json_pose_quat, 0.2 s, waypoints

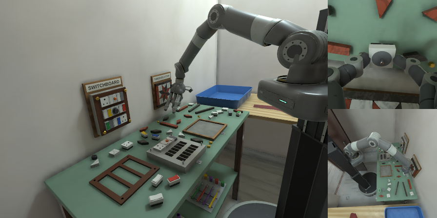R 468 -569 899, 17 -5 -98, 48 87 4, 39, tips 0 -33 176, 30 100 175, 0 29 178, -30 107 171. Base. Camera 532 602 1291, 2 -94 -33, -100 0 -8
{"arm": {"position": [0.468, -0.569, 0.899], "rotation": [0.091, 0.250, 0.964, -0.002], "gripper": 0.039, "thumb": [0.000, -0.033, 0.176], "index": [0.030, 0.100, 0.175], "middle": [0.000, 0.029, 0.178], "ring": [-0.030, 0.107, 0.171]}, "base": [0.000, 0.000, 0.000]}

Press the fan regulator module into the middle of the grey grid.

{"arm": {"position": [0.468, -0.569, 0.905], "gripper": 0.024, "thumb": [0.000, -0.020, 0.172], "index": [0.030, 0.099, 0.175], "middle": [0.000, 0.009, 0.172], "ring": [-0.030, 0.108, 0.171]}}
